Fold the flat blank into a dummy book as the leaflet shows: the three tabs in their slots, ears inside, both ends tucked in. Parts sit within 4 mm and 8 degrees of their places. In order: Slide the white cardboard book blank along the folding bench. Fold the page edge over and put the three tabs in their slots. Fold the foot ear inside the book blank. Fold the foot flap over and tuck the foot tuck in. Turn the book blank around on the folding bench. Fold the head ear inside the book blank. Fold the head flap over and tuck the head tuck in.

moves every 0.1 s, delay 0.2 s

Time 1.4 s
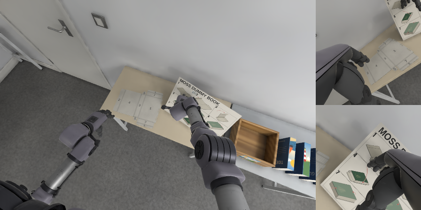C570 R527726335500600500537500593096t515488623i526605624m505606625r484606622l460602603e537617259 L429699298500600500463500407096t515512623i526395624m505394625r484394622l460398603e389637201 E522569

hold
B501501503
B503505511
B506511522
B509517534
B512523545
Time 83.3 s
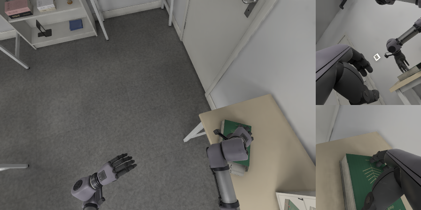C569 R583690282501600501585498553096t516476617i527619616m505621617r483619614l458614594e561650186 L468684249580540544465592481039t515480624i523426626m505426625r487425622l466425610e436647163 E492569

R497504498499520502500t499498499
R497504498499519502500m500493503
R497504498499513502500
hold
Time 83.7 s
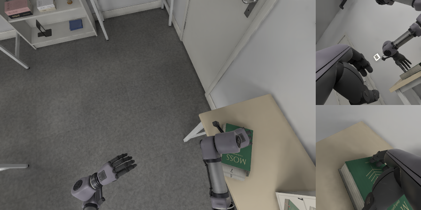C569 R583690282502600501596498527096t515475617i527619616m505621617r483619614l458614594e555652193 L468684249580540544465592481039t515480624i523426626m505426625r487425622l466425610e436647163 E492569

Rm500493503
Rm500492503
R499503497t500497499i500501499m500494502r500501499l500501499
R499497497t500495496i501504496m500498499r500504496l499504496
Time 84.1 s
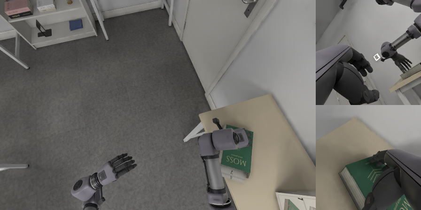C569 R582690282502600501597498523096t515475617i527619616m505621617r483619614l458614594e554652194 L468684249580540544465592481039t515480624i523426626m505426625r487425622l466425610e436647163 E492569

R499490498t500492493i501508493m500503495r499507494l498507493
R500480500t500491492i501510491m500508493r499510492l498508491
R500474503499498502500i501508493m500511492r499508493l499506493
R496483510496488504500t500495496m500509494
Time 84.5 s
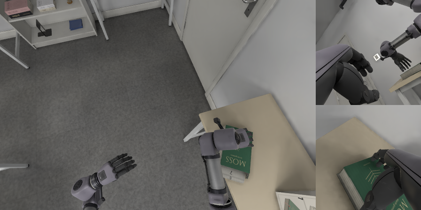C570 R582686281500600501597499523096t515467611i528626610m505622613r482626608l456620588e554653195 L468684249580540544465592481039t515480624i523426626m505426625r487425622l466425610e436647163 E492569

R491495517494477507500t500498498
R489502520493470508500
R488502520493469507500
R488501518494469506500
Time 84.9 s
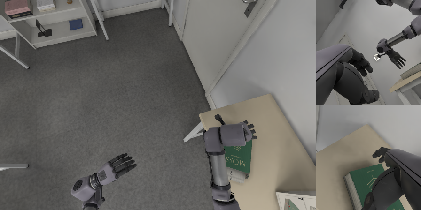C570 R579682287493599492587510549096t515463607i529630606m505631607r481631603l455623584e559653200 L468684249580540544465592481039t515480624i523426626m505426625r487425622l466425610e436647163 E492569

R487501516495470505500
R487501514496469505500
R488501513496469505500
R489501511497469504500
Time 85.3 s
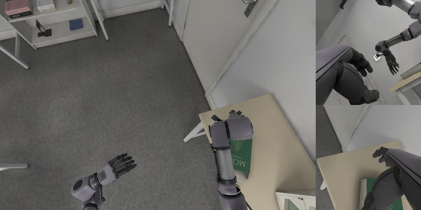C570 R573682293492598480556521580096t515463607i529630606m505631607r481631603l455623584e564654205 L468684249580540544465592481039t515480624i523426626m505426625r487425622l466425610e436647163 E492569

R488500510498469503500
R488500509498469503500
R488501508498469503500
R489501506499468503500
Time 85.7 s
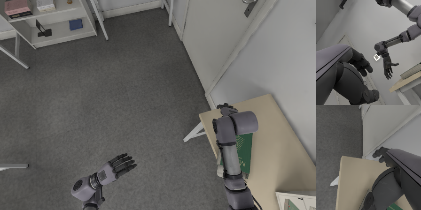C570 R568683297499596473514526595096t515463607i529630606m505631607r481631603l455623584e570654210 L468684249580540544465592481039t515480624i523426626m505426625r487425622l466425610e436647163 E492569

R489502504500468504500
R489502503501468504500
R489502503501468504500
R489502502502468504500
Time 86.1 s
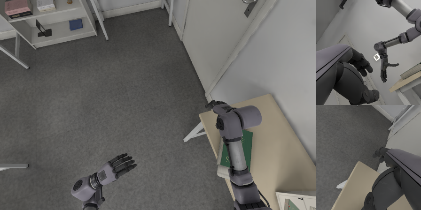C570 R564683299507596474467527591096t515463607i529630606m505631607r481631603l455623584e576653214 L468684249580540544465592481039t515480624i523426626m505426625r487425622l466425610e436647163 E492569

R489502501502467504500
R489503499503467505500
R489503498504466506500
R490504496505466508500
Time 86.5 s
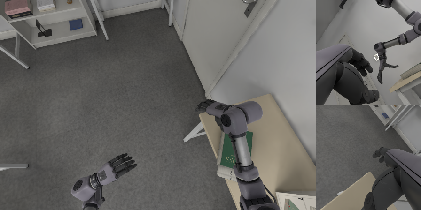C570 R559684300513598482428521566096t515463607i529630606m505631607r481631603l455623584e580651217 L468684249580540544465592481039t515480624i523426626m505426625r487425622l466425610e436647163 E492569

R490504494505466509500
R489504492506465510500
R489503492506468511500
R493502495504479508500
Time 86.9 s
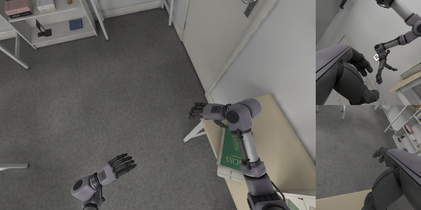C570 R555685299507600496403507523096t515463607i529630606m505631607r481631603l455623584e586649220 L468684249580540544465592481039t515480624i523426626m505426625r487425622l466425610e436647163 E492569

R498501498
R500501499500499501500
hold
R501500500
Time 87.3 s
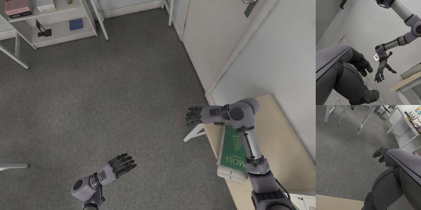C570 R553686297500600500400500504096t515463607i529630606m505631607r481631603l455623584e589648221 L468684249580540544465592481039t515480624i523426626m505426625r487425622l466425610e436647163 E492569

B499499499
B495495489
B487489472
B479482455
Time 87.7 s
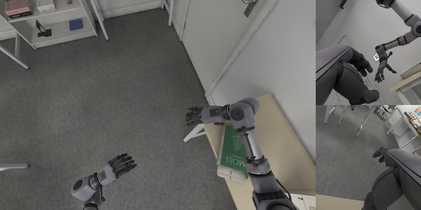C569 R552686297500600500400499504096t515463607i529630606m505631607r481631603l455623584e589648221 L467684249580540544465591481039t515480624i523426626m505426625r487425622l466425610e437647163 E492569

B473477444
B471476440
B473478446
B480483459
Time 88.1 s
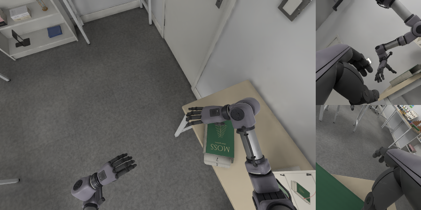C570 R553686297500600500400500504096t515463607i529630606m505631607r481631603l455623584e589648221 L468684249580540544465592481039t515480624i523426626m505426625r487425622l466425610e436647163 E492569

B490491477
hold
hold
hold
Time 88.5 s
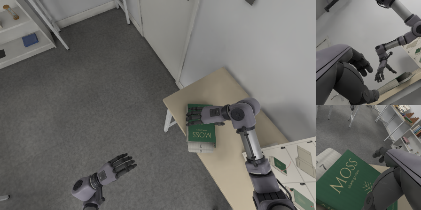C570 R553686297500600500400500504096t515463607i529630606m505631607r481631603l455623584e589648221 L468684249580540544465592480039t515480624i523426626m505426625r487425622l466425610e436647163 E492569

hold
hold
hold
R499501500
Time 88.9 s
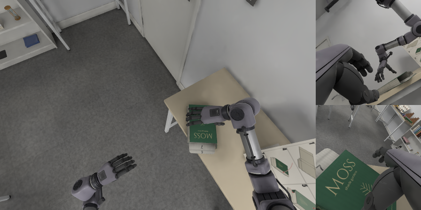C570 R553686297500600500400500504096t515463607i529630606m505631607r481631603l455623584e589648221 L468684249580540544465592481039t515480624i523426626m505426625r487425622l466425610e436647163 E492569

R500508499
R499515499
R498519499
R498518499
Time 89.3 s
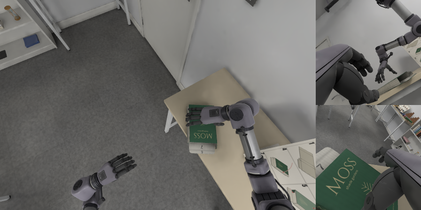C570 R553689297500600500400500504096t515463607i529630606m505631607r481631603l455623584e587649220 L468684249580540544465592481039t515480624i523426626m505426625r487425622l466425610e436647163 E492569

R500511499
R500504500
hold
hold
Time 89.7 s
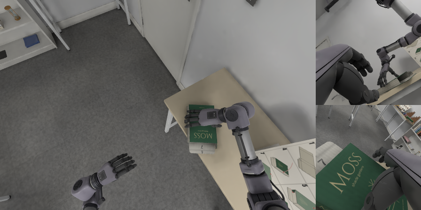C570 R552694297500600500400500504096t515463607i529630606m505631607r481631603l455623584e585650219 L468684249580540544465592481039t515480624i523426626m505426625r487425622l466425610e436647163 E492569

Rt500501500i500499501m500499501r500499501
Rt500505503i499496504m500495504r501495505l501497504
Rt500507506i499492507m500492507r501492507l501495507
Rt500510509i499490509m500490509r501490509l502492509
Ri499489509m500489509r501489508l502491509
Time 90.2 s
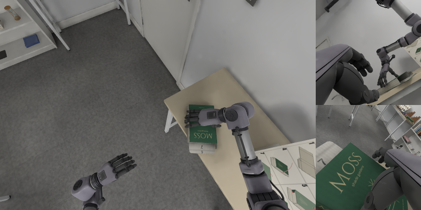C570 R552694297500600500400500504096t515466610i528626610m505627611r482627608l456621587e585650220 L468684249580540544465592481039t515480624i523426626m505426625r487425622l466425610e436647163 E492569

Rt500502501i500501499m500502498r500497503l501497503
Ri500500498m500503496r500498501
R501502499t499503500i500500498r500500499
Rt500509506i500493504m500495503r500497501l500499501
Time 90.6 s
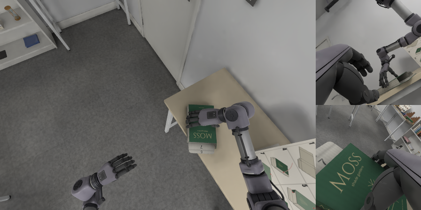C570 R552694297500600500400500504096t515469613i528623613m505624614r482621613l458613595e585650220 L468684249580540544465592481039t515480624i523426626m505426625r487425622l466425610e436647163 E492569

Rt500508506i500494504m500495504r500498501l501497503
Rr500498501
Rt500505503r500498501
Rt500506503r500497501
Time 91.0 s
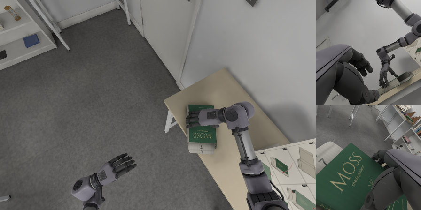C570 R552694297500600500400500504096t515471615i528621614m505621616r482621613l458610597e585650219 L468684249580540544465592481039t515480624i523426626m505426625r487425622l466425610e436647163 E492569

R501500500t500507504i500495503
R500499500500501499500i500494503
R497499503500508500500t500508505m500497501
R493499507500515500500t500508504i500494503
R491500509500519500500t500509504i500494503r500497501
R490500509500519500500i500492504m500497501r500496502
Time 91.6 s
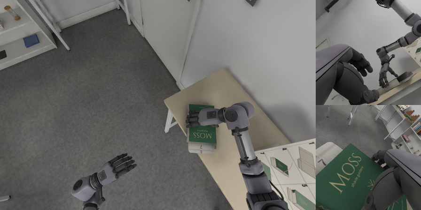C570 R551693298500600500401500512096t515473617i528620614m505621616r482620613l458610597e583650218 L468684249580540544465592481039t515480624i523426626m505426625r487425622l466425610e436647163 E492569

R490500508500518500500t499509504i500492504m500496501r500496502
R491500508501519500500t500511505i500492504r500497502
R491500509501519500500i500492504m500497501r500497502l500499500
R491500509500519500500i500493503r500496502
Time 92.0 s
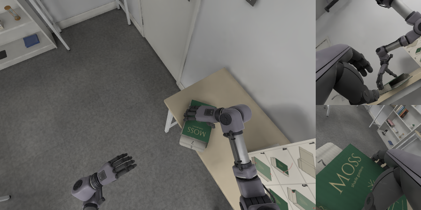C570 R547693301500600499408500538096t515473616i528619615m505620616r483619613l458610597e576652215 L468684249580540544465592481039t515480624i523426626m505426625r487425622l466425610e436647163 E492569

R490500509500519499500i500493503r500495502
R491500508501519499500i500493503r500495502
R491500508501519499500
R491501508500518500500
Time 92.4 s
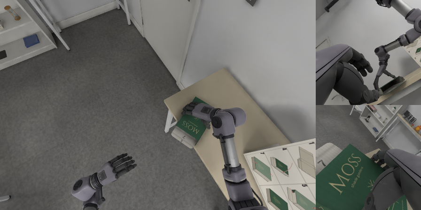C570 R543693305500600500422500563096t515473616i527619615m505619617r483618614l459609598e565654212 L468684249580540544465592481039t515480624i523426626m505426625r487425622l466425610e436647163 E492569

R494501506500511500500
R498502502
hold
Rt500511505i501493503r499495502
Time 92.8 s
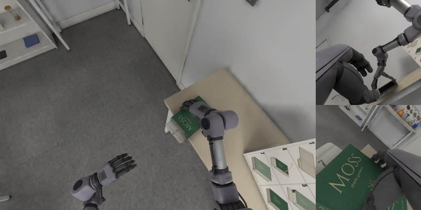C570 R540693308499600500437500577096t515473616i527619615m505619617r483618614l459609598e557655211 L468684249580540544465592481039t515480624i523426626m505426625r487425622l466425610e437647163 E492569

Ri501493503r499495503
Rt500510505i501493503r499495503
Rt500508504i501495503m500498501r499496502
Rt500503501i500498501m500499500r500499500
Rt500500499i500500499m500500499r500500499
Rt500499499i500500499m500501499r500500499l500501499
R500502500i500500499r500501499l500502499
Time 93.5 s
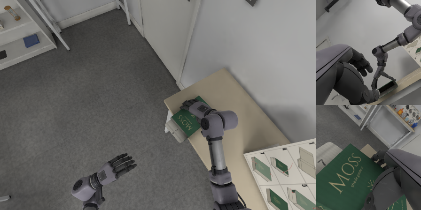C570 R541693308500600500436500577096t515473616i528620615m505620616r483619614l459609598e557655211 L468684249580540544465592481039t515480624i523426626m505426625r487425622l466425610e436647163 E492569

Rt499496497i500501500m500501499l500502498
Rt499496494i500502498m500503497r500503498l499503497
Rt499494492i501507495m500507494r499508493l498507493
Rt500494491i501508493m500509493r499510492l498509492
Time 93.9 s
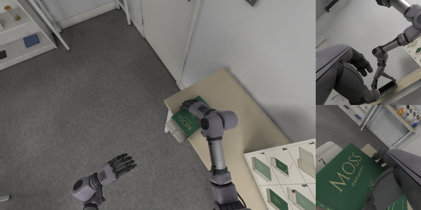C570 R541694308500600500436500577096t515470615i528622613m505622615r482621613l458611596e557655211 L468684249580540544465592481039t515480624i523426626m505426625r487425622l466425610e436647163 E492569

Rt500494493i501506495l498508492
Rt500494493l499506493
Rt500493493r500501499
Rt500493493l500502498
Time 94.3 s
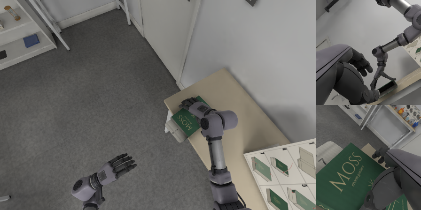C570 R541694308500600500436500577096t515466609i529630607m505630608r481631605l456621587e557655211 L468684249580540544465592481039t515480624i523426626m505426625r487425622l466425610e436647163 E492569

Rt500493493l500501499
Rt499497497l500500501
Rt499499499l500501500
R500499500
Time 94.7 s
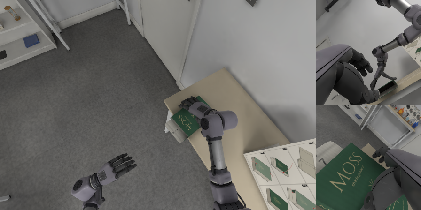C570 R541694308500600500436500577096t516463607i529630606m505631607r481631604l455624583e557655211 L468684249580540544465592481039t515480624i523426626m505426625r487425622l466425610e436647163 E492569

R500494500
R500487500
R500478500
R498473498499499501500l500501499
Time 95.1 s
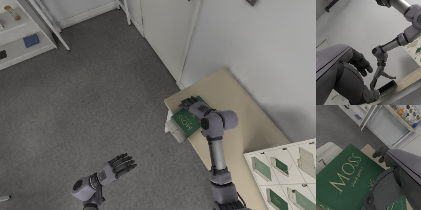C570 R541691308500600500436500577096t515463607i529630606m505631607r481631604l456623585e557655211 L468684249580540544465592481039t515480624i523426626m505426625r487425622l466425610e436647163 E492569

R486480486497493506500
R473492472495487512500
R465499465495487517500
R463500467496490518500
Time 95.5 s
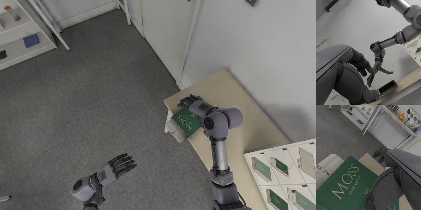C569 R535683302492600496429497571096t515463607i529630606m505631607r481631604l455624584e557655210 L468684249580540544465592481039t515480624i523426626m505426625r487425622l466425610e436647163 E492569

R461498470496493519500
R460496471496495520500
R460494471496497521500
R462492472496499521500
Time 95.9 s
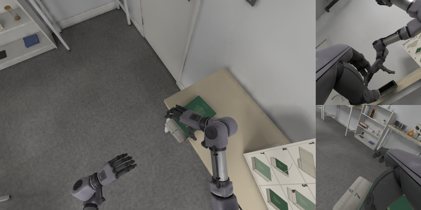C570 R518682289467594489425481563096t515463607i529630606m505631607r481631604l455624583e554654201 L468684249580540544465592481039t515480624i523426626m505426625r487425622l466425610e436647163 E492569

R477494483498500513500
R491498493499500506500
R499500500
hold
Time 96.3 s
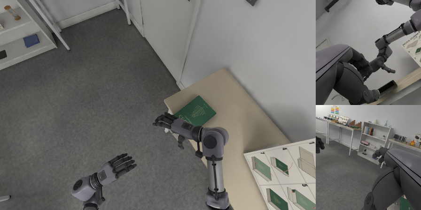C570 R507680281450585485429469563096t515463607i529630606m505631607r481631604l455624583e550652194 L468684249580540544465591481039t515480624i523426626m505426625r487425622l466425610e437647163 E492569

Rt501500500
Rt511512508i500502499m500502500
Rt547539510i501507496m500506501r500503499
Rt565577497i501508495m500516498r499508497l500499501
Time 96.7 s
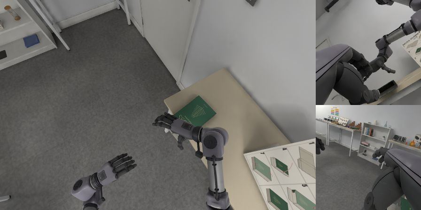C570 R507680281450585485429469563096t517465608i529631606m505631607r481631604l455624583e550652194 L468684249580540544465592481039t515480624i523426626m505426625r487425622l466425610e436647163 E492569

Rt549605472i501509493m500520493r499509497
Rt499605458i501505496m500512496r499507497l500499501
Rt478568468i500504496m500503500l500499501
Rt476530486i500501499m500500501r500502499
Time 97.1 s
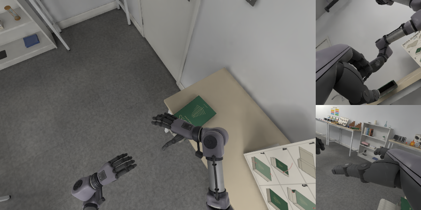C570 R507680281450585485429469563060t584571589i530641599m505652602r480641600l456623585e550652194 L468684249580540544465592481039t515480624i523426626m505426625r487425622l466425610e436647163 E492569

Rt489506500i498484512m500492508
Rt496491511i493434519m500448523r502479515l502492508
Rt492479520i491405488m500401502r507423517l510455519
Rt481470522i494421455m500403459r509398479l517420497
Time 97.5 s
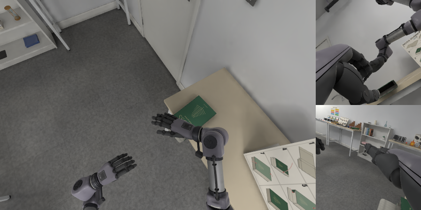C570 R507680281450585485429469563014t560599579i528619613m505637615r481639603l456620587e550652194 L468684249580540544465592481039t515480624i523426626m505426625r487425622l466425610e436647163 E492569

Rt478474517i498464452m500442442r506422444l515426462
Rt484484508r502469444l507461453
Rt491493502i500499493l501492472
Rt496497500i500501495m500500493r500501492l500500490
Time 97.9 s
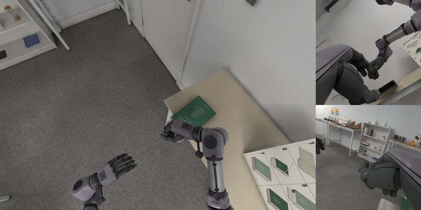C570 R507680281450585485429469563000t539569601i521541569m505540571r489536566l473536565e550652194 L468684249580540544465592481039t515480624i523426626m505426625r487425622l466425610e436647163 E492569

Rt498499499l500500496
Rt499499500 B504493501
Rt499501500i500500498 B510482502
Rt499500501 B516469503
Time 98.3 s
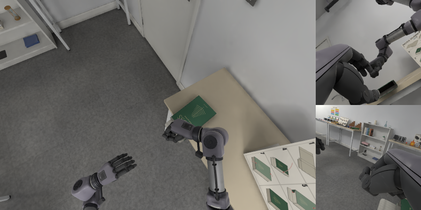C570 R507680280450585485429469563000t535566601i522542565m505540564r489537559l473536555e550652194 L467684249580541544465591480039t515480624i523426626m505426625r487425622l466425610e437647163 E492569

B522458504
B526449505
B528446505
B528446505
